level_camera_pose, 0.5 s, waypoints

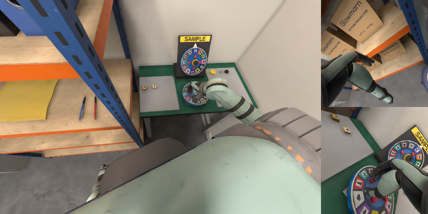R 195 537 358, 0 100 2, -27 -2 96, 25, tips 12 20 104, 20 58 105, 5 57 106. L -279 823 -43, 0 100 0, 42 0 -91, 81, tips 13 10 103, 18 -89 104, 3 -90 105. Base. Camera 904, 4 89 45, 100 -4 0
R549634340500600502473498596025t500500500i500500500m500500500 L430706239500600500542500409081t500500500i500500500m500500500 B500500500

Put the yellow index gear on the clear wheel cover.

R569628353500600500488500599026i501499500m500503499 L430706240500600500542500409081
